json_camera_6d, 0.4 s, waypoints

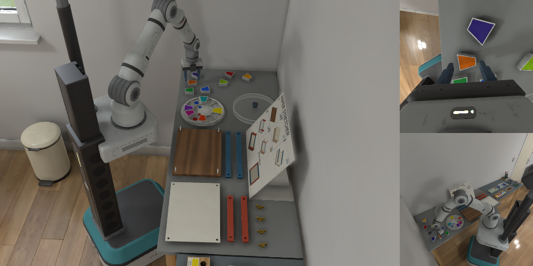R -44 -310 2297, -1 72 69, 99 -10 13, 62. Base. Camera 1414, 1 -72 -69
{"arm": {"position": [-0.044, -0.310, 2.297], "rotation": [-0.163, -0.686, 0.709, 0.987, -0.105, 0.126], "gripper": 0.062}, "base": [0.000, 0.000, 0.000]}

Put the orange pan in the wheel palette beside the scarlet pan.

{"arm": {"position": [-0.042, -0.294, 2.314], "rotation": [-0.172, -0.684, 0.709, 0.985, -0.111, 0.132], "gripper": 0.062}, "base": [0.000, 0.000, 0.000]}
